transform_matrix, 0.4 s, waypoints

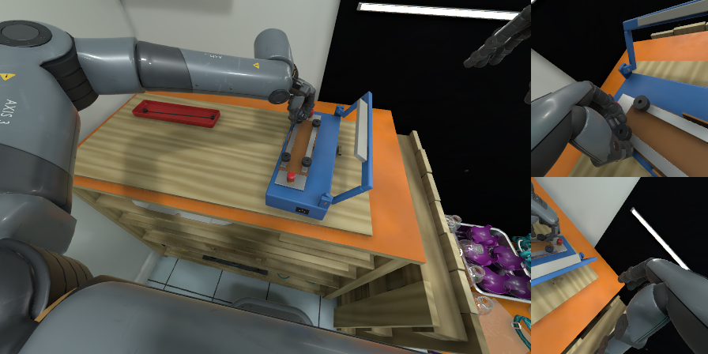R 522 -303 320, 0 0 -100, 97 26 0, 96, tips 17 -13 122, 29 106 123, 6 107 125, -18 107 121. L 636 16 111, -1 0 -100, -84 55 1, 27, tips 17 -25 124, 25 -69 125, 6 -68 125, -13 -41 64. Base. Camera 123 15 481, 59 12 -80, 19 -98 0
right matrix: -0.258 0.966 -0.003 0.522 0.966 0.258 -0.004 -0.303 -0.003 -0.004 -1.000 0.320; gripper: 0.096; thumb: 0.017 -0.013 0.122; index: 0.029 0.106 0.123; middle: 0.006 0.107 0.125; ring: -0.018 0.107 0.121
left matrix: -0.548 -0.837 -0.007 0.636 -0.837 0.548 0.003 0.016 0.001 0.007 -1.000 0.111; gripper: 0.027; thumb: 0.017 -0.025 0.124; index: 0.025 -0.069 0.125; middle: 0.006 -0.068 0.125; ring: -0.013 -0.041 0.064
base: 0.000 0.000 0.000

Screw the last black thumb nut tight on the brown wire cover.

right matrix: -0.258 0.966 -0.002 0.522 0.966 0.258 -0.004 -0.303 -0.003 -0.003 -1.000 0.320; index: 0.029 0.106 0.124
left matrix: 0.251 -0.968 -0.004 0.638 -0.968 -0.251 -0.002 0.015 0.001 0.004 -1.000 0.111; thumb: 0.016 -0.025 0.124; index: 0.025 -0.068 0.125; ring: -0.013 -0.041 0.066
